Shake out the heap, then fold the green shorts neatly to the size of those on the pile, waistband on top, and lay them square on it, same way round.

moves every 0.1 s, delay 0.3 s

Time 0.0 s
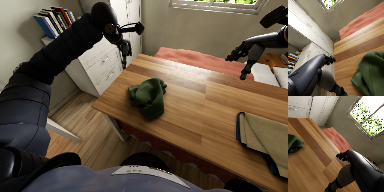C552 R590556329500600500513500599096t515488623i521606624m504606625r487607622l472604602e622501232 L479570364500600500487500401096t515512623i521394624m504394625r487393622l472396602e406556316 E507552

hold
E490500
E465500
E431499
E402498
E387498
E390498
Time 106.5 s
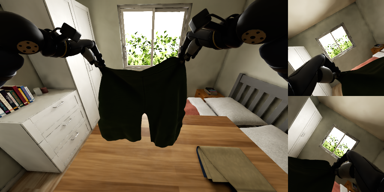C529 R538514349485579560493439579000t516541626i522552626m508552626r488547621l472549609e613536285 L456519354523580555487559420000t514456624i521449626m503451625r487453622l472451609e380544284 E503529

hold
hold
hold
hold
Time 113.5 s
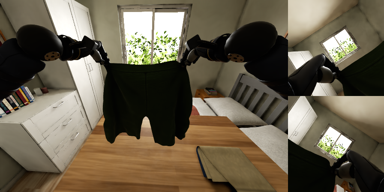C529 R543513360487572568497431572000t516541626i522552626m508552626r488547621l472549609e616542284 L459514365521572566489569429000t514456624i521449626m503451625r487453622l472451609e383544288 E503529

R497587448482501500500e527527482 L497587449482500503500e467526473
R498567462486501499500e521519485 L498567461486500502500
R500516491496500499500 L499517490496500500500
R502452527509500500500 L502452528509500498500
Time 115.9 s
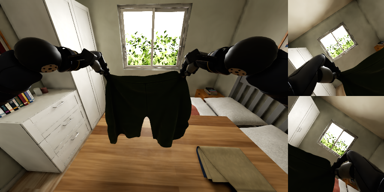C529 R543529352488579560496440580000t516541626i522552626m508552626r488547621l472549609e618545282 L458529357519579558488561421000t514456624i522449626m503451625r487453622l472451609e380547285 E503529

hold
hold
E500514
E500542
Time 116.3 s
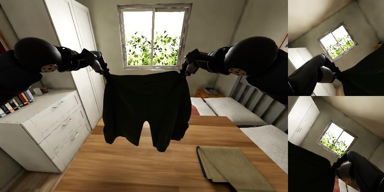C529 R543529352488579560496440580000t516541626i522552626m508552626r488547621l472549609e618545282 L458529357519579558488561421000t514456624i522449626m503451625r487453622l472451609e380547285 E503529

E500574
E500594
E500593
E500571
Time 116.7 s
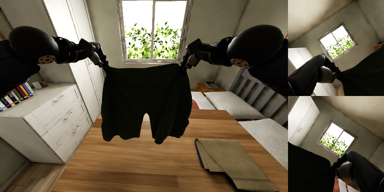C534 R543527352488579560496440580000t516541626i522552626m508552626r488547621l472549609e618543283 L458527357519579558488561421000t514456624i522449626m503451625r487453622l472451609e380545285 E503534

hold
hold
hold
hold
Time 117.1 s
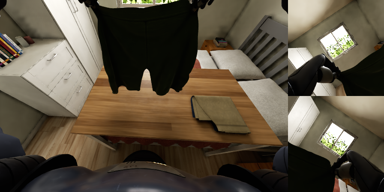C555 R543519356488579560496440580000t516541626i522552626m508552626r488547621l472549609e618535287 L458519361519579558488561421000t514456624i522449626m503451625r487453622l472451609e380537289 E503555

hold
hold
hold
hold
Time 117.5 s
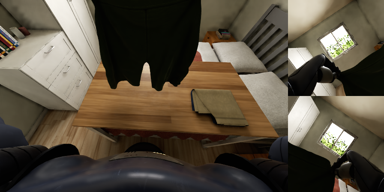C557 R543519357488579560496440580000t516541626i522552626m508552626r488547621l472549609e618534288 L458519362519579558488561421000t514456624i522449626m503451625r487453622l472451609e380537290 E503557

hold
hold
hold
hold
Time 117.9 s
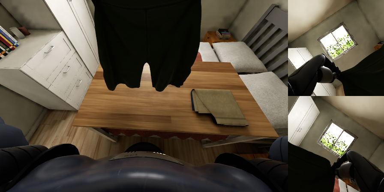C557 R543519357488579560496440580000t516541626i522552626m508552626r488547621l472549609e618534288 L458519362519579558488561421000t514456624i522449626m503451625r487453622l472451609e380537290 E503557

hold
hold
hold
hold
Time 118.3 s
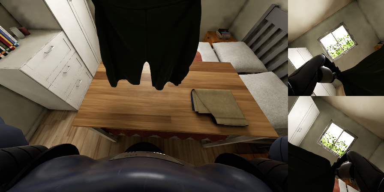C557 R543519357488579560496440580000t516541626i522552626m508552626r488547621l472549609e618534288 L458519362519579558488561421000t514456624i522449626m503451625r487453622l472451609e380537290 E503557

hold
hold
hold
hold
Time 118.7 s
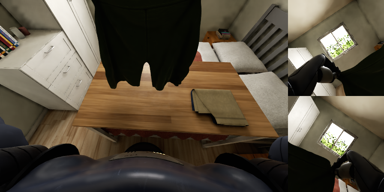C557 R543519357488579560496440580000t516541626i522552626m508552626r488547621l472549609e618534288 L458519362519579558488561421000t514456624i522449626m503451625r487453622l472451609e380537290 E503557

hold
hold
hold
hold
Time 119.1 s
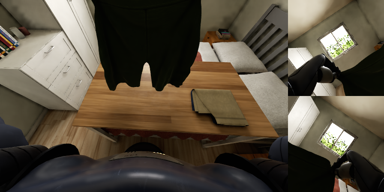C557 R543519357488579560496440580000t516541626i522552626m508552626r488547621l472549609e618534288 L458519362519579558488561421000t514456624i522449626m503451625r487453622l472451609e380537290 E503557

hold
hold
hold
hold
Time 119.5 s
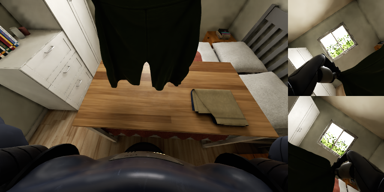C557 R543519357488579560496440580000t516541626i522552626m508552626r488547621l472549609e618534288 L458519362519579558488561421000t514456624i522449626m503451625r487453622l472451609e380537290 E503557

hold
hold
hold
hold
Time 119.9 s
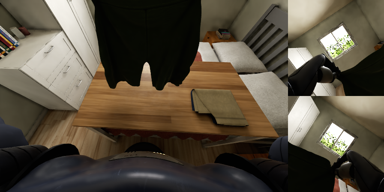C557 R543519357488579560496440580000t516541626i522552626m508552626r488547621l472549609e618534288 L458519362519579558488561421000t514456624i522449626m503451625r487453622l472451609e380537290 E503557

hold
hold
hold
hold
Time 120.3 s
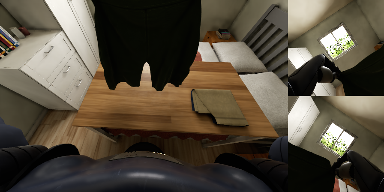C557 R543519357488579560496440580000t516541626i522552626m508552626r488547621l472549609e618534288 L458519362519579558488561421000t514456624i522449626m503451625r487453622l472451609e380537290 E503557

hold
hold
hold
hold
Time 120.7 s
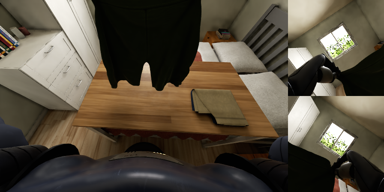C557 R543519357488579560496440580000t516541626i522552626m508552626r488547621l472549609e618534288 L458519362519579558488561421000t514456624i522449626m503451625r487453622l472451609e380537290 E503557

hold
hold
R501501512501500500500 L500501512502500500500
R502502525503500500500 L501503525503500500500
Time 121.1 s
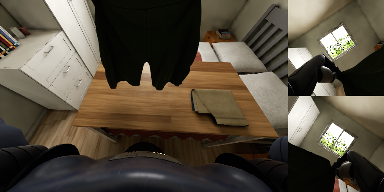C557 R543519357488579560496440580000t516541626i522552626m508552626r488547621l472549609e618534288 L458519362519579558488561421000t514456624i522449626m503451625r487453622l472451609e380537290 E503557

R502504535504500500500 L502504535503501500500
R502504540504500500500 L503504540504501500500e510503512
R503503543504500499500 L503503543504500500500
R503503545504500499500e489506512 L503503545504500500500
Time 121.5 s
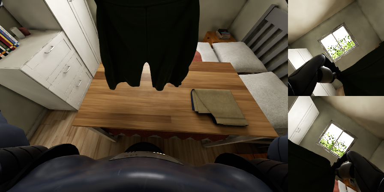C557 R543519364488578562496437578000t516541626i522552626m508552626r488547621l472549609e617536289 L459519369519578560487563423000t514456624i522449626m503451625r487453622l472451609e381538292 E503557

R503503547504500500500e487506513 L503504548504500499500
R503504550504500500500e484507515 L502504550505500499500
R503505551504500500500e481504516 L502504550505500500500
R503504550505500500500e480502515 L503504550504500500500
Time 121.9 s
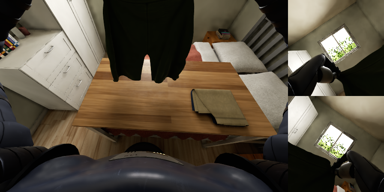C557 R544521384488574566495434575000t516541626i522552626m508552626r488547621l472549609e613539294 L460521389520574564487566426000t514456624i522449626m503451625r487453622l472451609e387540299 E503557

R503503547505500500500 L503504547504500500500
R503503544505500500500 L503504545505500500500
R503505541505500500500 L502504541505500499500
R502506537504500500500 L502505537505500499500e524499512
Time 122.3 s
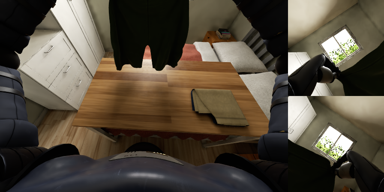C558 R546523406488571570495430571000t516541626i522552626m508552626r488547621l472549609e605540301 L461523411520571567487570430000t514456624i521449626m503451625r487453622l472451609e397541307 E503557

R502506531504500500500 L502505531505500500500
R501505525505500500500 L501505525505500500500
R501506517505500500500 L501506517504500500500
R501507510504500500500 L501507510504500500500
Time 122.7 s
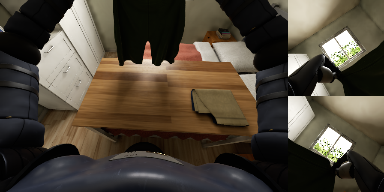C558 R547526424488567573495426567000t516540626i522552626m508552626r488547621l472549609e594541307 L462526429521566572487575435000t514456624i521449626m503451625r487453622l472451609e409541314 E503557

R500510501501500500500 L500510501501500500500
R500513493498499499500 L499514493498501500500
R500517486497499499500 L498517486498501500500
R499523480497499500500 L499522480498501501500
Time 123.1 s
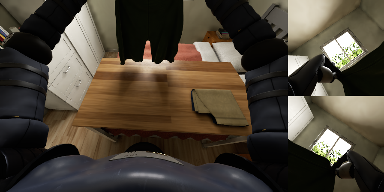C558 R547529431488563577494422563000t516540626i522552626m508552626r488547621l472549609e588544310 L463529436521563575487578439000t514456624i521449626m503451625r487453622l472451609e415543317 E503557

R498527475497499500500 L499528475497501501500
R499531472497499500500e525518486 L498531471496501501500
R499533468497499499500 L498533468497501501500
R498535466497499499500 L498535466497502500500
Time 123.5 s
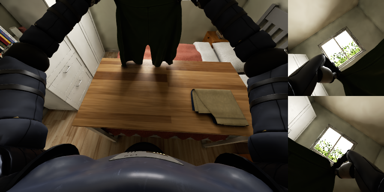C557 R547539425487566574493425566000t516540626i522552626m508552626r488547621l472549609e594549308 L462538430521566572485575436000t514456624i521449626m503451625r487453622l472451609e410548315 E503557

R498535465496499500500 L498536465497502500500e475519480
R498536466496499500500 L498535466496501501500
R498534467497498500500 L498534467496501501500
R498533468496498499500 L498533468497502501500
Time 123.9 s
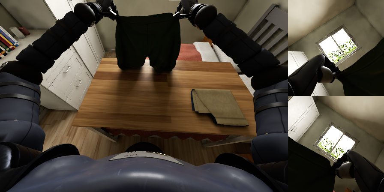C557 R546554411487570571491428569000t516541626i522552626m508552626r488547621l472549609e604558301 L461554416522569569484572433000t514456624i521449626m503451625r487453622l472451609e398559308 E503557

R499531469496498499500 L498532469497502502500
R498530470497498499500e515510482 L498530470497503502500
R498530470497498498500 L499530470497503502500
R498530470496497498500 L499530469496503502500
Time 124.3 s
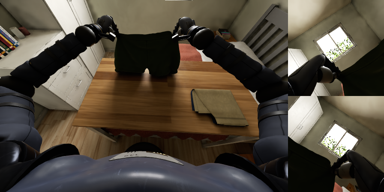C557 R545569396486573567489432573000t516541626i522552626m508552626r488547621l472549609e612567293 L460569401522573565481569430000t514456624i521449626m503451625r487453622l472451609e389567299 E503557

R499530469496497498500 L498530469496503502500e485503480
R499530468497497498500 L498530469497503502500
R498530468497497499500 L498530468497503502500
R497530468497497499500 L498529467497503502500
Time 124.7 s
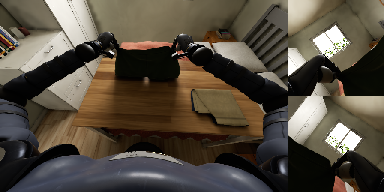C557 R544583383485577562485436575000t516541626i522553626m508552626r488547621l472549609e618572285 L460583388523576560477564427000t514456624i521449626m503450625r487453622l472451609e383571290 E503557

R498529467497498498500 L498530467497502502500
R498529467496498498500e509505482 L498530468497502502500
R498529468496497498500e509504482 L498529468497503502500
R499529468497497498500e508505481 L498528467497504502500
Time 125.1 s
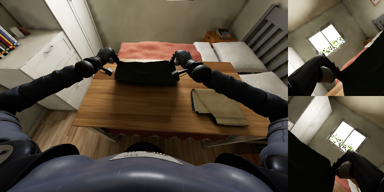C557 R543596368484579559481439577000t516541626i522553626m508552626r488547621l472549609e623577276 L459596373523579556472561426000t514456624i521449626m503450625r487453622l472451609e377574281 E503557

R499529467497495499500e509503479 L498529467497505502500
R498528466497493499500e509501478 L498529467497507502500m502511494
R498529466496492498500e510500478 L498529466497508502500
R499529466496491498500e508499479 L497528465497508502500
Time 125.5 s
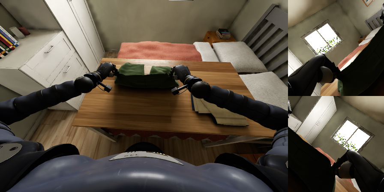C557 R543609354484583554476444579000t516541626i522553626m508552626r488547621l472549609e626580268 L458609359523582552467557425000t514456624i521449626m503450625r487453622l472451609e373575271 E503557

R499528466497491499500e508499478 L497528465496509501500
R498526466497492499500e507498481 L497527466496509501500
R498524467497492499500e506497483 L498524468497508502500
R499522469497492499500 L498522469497508502500
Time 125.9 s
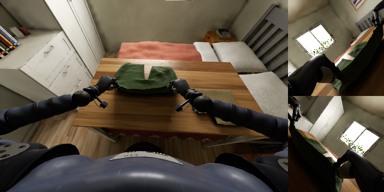C557 R542622339479585548465448578000t516541626i522553626m508552626r488547621l472549609e630580259 L457622343526585546456553427000t514456624i521449626m503450625r487453622l472451609e369574262 E503557

R499521469497492498500 L498520469498508502500
R499519470497493498500 L498519470498507502500
R499517470498494499500 L497517471498507501500
R499516472498494499500 L497515472498507501500
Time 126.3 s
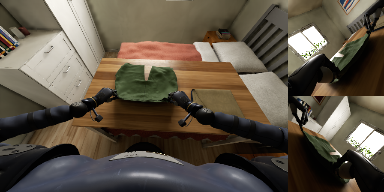C557 R541632324475588541455452575000t516541626i522553626m508552626r488547621l472549609e632579250 L456632329529588538446548431000t514456624i521449626m503450625r487453622l472451609e366572255 E503557

R499513476498493499500 L498514475498506502500
R499511481498493499500 L499511481498506502500
R500506489 L499506489
hold
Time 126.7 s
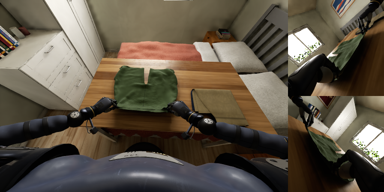C557 R540640311473589536447455572000t516541626i522553626m508552626r488547621l472549609e634579244 L455640316531589533438545435000t514456624i521449626m503450625r487453622l472451609e365570249 E503557

hold
R500500500 L500500500500501500500
L500500500
hold
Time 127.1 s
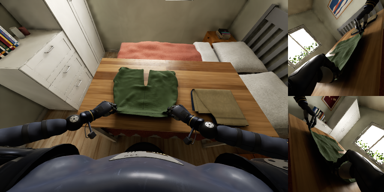C557 R540642307472590534443456569000t516541626i522553626m508552626r488547621l472549609e634578242 L455642312531590530435543437000t514456624i521449626m503450625r487453622l472451609e365569247 E503557

hold
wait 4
R500504494499498499500 L499504494500502501500
R500509489499496498500 L499509489499504501500e500499499
R500511486499495498500 L499511486498504501500
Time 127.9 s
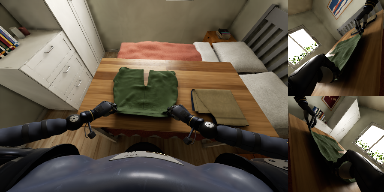C557 R540642307472590534443456570000t516541626i522553626m508552626r488547621l472549609e634578242 L455642312531590530435543438000t514456624i521449626m503450625r487453622l472451609e365569247 E503557

R499511485498495499500 L499511486499504501500
R500510486498496499500 L499510486499504501500
R500509488 L499508488499503502500
R500507490499498499500 L500507490499502501500
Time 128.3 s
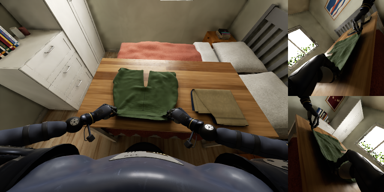C557 R540646302472591531438459567000t516541626i522553626m508552626r488547621l472549609e634578241 L455646307532591527431542440000t514455624i521449626m503450625r487453622l472451609e365570247 E503557

R500505492499498499500 L500505492499502501500
R500503496 L499503495
hold
hold
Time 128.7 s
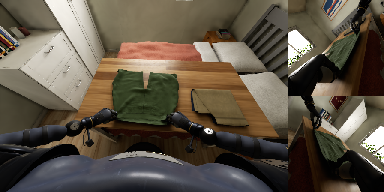C557 R540650297472592528435461565000t516541626i522553626m508552626r488547621l472549609e634579240 L455650302531592525428540443000t514455624i521449626m503450625r487453622l472451609e365571245 E503557

hold
Lt507462478m502511494
Lt505473485i498515493m501505496r500495501l499496501
Lt502498497i500498499m500491499r500489501l498489501
Lt501520501i500483499m499479502r499480501l500477500
Lt502524501i501482500m500484500r500481499l500483500
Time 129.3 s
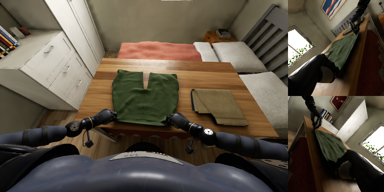C557 R539650297473592528435461565000t516541626i522553626m508552626r488547621l472549609e634579240 L455650302531592524428539443000t514455624i521449626m504450625r487453622l472451609e365571244 E503557

Lt501524501i500483499m500487500
Lt500510500i500493500m500496499r501494499l501495499
Lt500502500i500499499
Lt500498500i500502500r500499500
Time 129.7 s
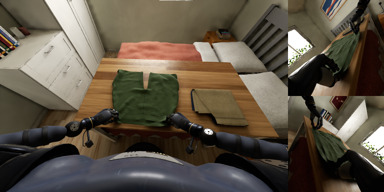C557 R540650297473592528435461565000t516541626i522552626m508552626r488547621l472549609e634579240 L454650302531592524428539443020t515469624i521435626m504433626r487435623l471431610e365570244 E503557

hold
hold
hold
hold
hold
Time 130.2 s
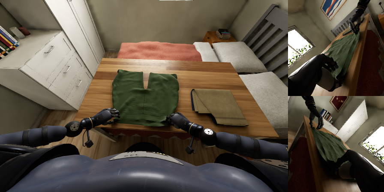C557 R540650297473592528435461565000t516541626i522552626m508552626r488547621l472549609e634579240 L454650302531592524428539443033t515478624i521429625m504429625r487429622l472426609e365570244 E503557

L496500497
L490499493
L487499491
L486499491
L485500492
L485498494
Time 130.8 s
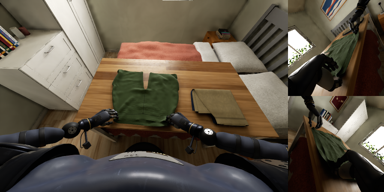C557 R539650297473592528435461565000t516541626i522552626m508552626r488547621l472549609e634579240 L452650300531592524428539443033t515477624i521429625m504429625r487429622l472426609e364568243 E503557

L485492499
L485484503
L484475505
L484470506e503450519
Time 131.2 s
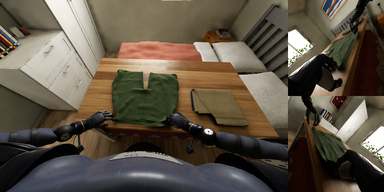C557 R540650297473592528435461565000t516541626i522552626m508552626r488547621l472549609e634579239 L445649297531592524428539443033t515477624i521429625m504429625r487429622l472426609e363560245 E503557

L486471506e507454519
L489475505e508461514
L494485504
L498495501
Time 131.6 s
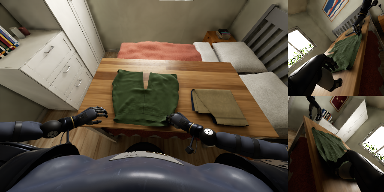C557 R539650297473592528435461565000t516541626i522552626m508552626r488547621l472549609e634579240 L438638299531592524427539443033t515477624i521429625m504429625r487429622l472426609e363542251 E503557

hold
hold
hold
hold
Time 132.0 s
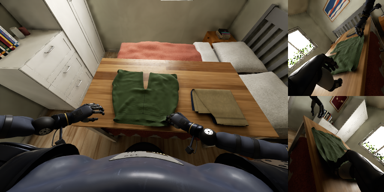C557 R539650297473592528435461565000t516541626i522552626m508552626r488547621l472549609e634579240 L436632300531592524428539443033t515477624i521429625m504429625r487429622l472426609e365532255 E503557

L500501500
hold
L500501500
hold
hold
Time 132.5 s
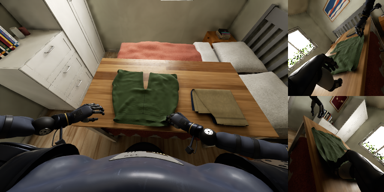C557 R539650297473592528435461565000t516541626i522552626m508552626r488547621l472549609e634579240 L436633300531592524428539443033t515477624i521429625m504429625r487429622l472426609e365532255 E503557

hold
L500500501
L499500503
L497500506502498500500
L494500510503497501500
L492500514504496502500
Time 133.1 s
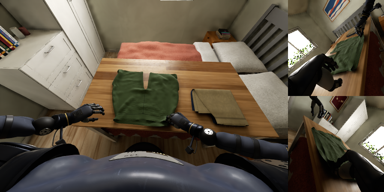C557 R539650297473592528435461565000t516541626i522552626m508552626r488547621l472549609e634579240 L436633300531592524428539443033t515477624i521429625m504429625r487429622l472426609e365532255 E503557

L490501517505494502500
L487501521506492502500
L484501525507491503500
L482500528508490503500
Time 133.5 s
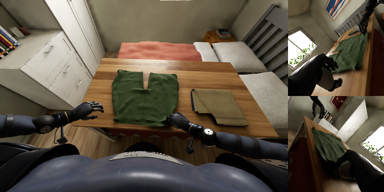C557 R539650297473592528435461565000t516541626i522552626m508552626r488547621l472549609e634579240 L433633305528591529429540442033t515477624i521429625m504429625r487429622l472426609e365534253 E503557

L480500530508489503500
L478501531508488504500e497517492
L475501533508487505500e497520491
L474501533507487505500e498520494
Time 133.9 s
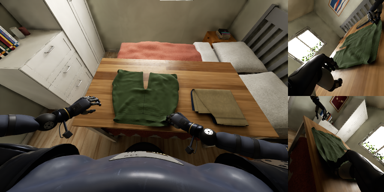C557 R539650297473592528435461565000t516541626i522552626m508552626r488547621l472549609e634579240 L426633316520589541436544437033t515477624i521429625m504429625r487429622l472426609e364538251 E503557

L474502533506486505500
L474504533505486505500
L474504532504486505500
L476505531502486505500
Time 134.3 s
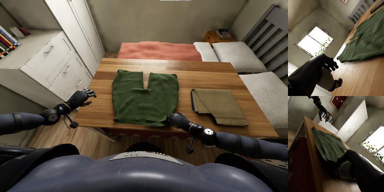C557 R540650297473592528435461565000t516541626i522552626m508552626r488547621l472549609e634579240 L415634331506584554445548431033t515477624i521429625m504429625r487429622l472426609e363547248 E503557

L478506531500487504500e503524507
L482507531499488504500e504523511
L487507531498489503500e506524515
L492509528495490502500
